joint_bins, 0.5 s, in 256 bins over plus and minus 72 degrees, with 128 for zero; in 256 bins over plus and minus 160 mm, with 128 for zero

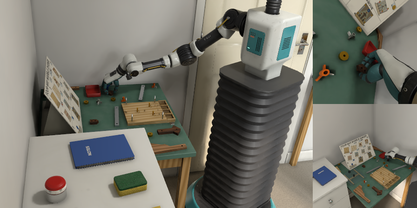R joints 18 40 57 19 -45 9, 452 -643 17, -10 -21 -97, 91 -42 0, 24, tips 15 25 125, 24 65 125, 6 64 125, -10 40 61, -21 39 55. Torso joints 388. Base. Camera 1411 935 978, -56 -67 -49, -79 61 6

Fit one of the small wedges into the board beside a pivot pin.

121 136 154 128 107 144 25 128 128 128 128 128 128 128 128 128 128 129 127 128 129 127 128 128 128 128
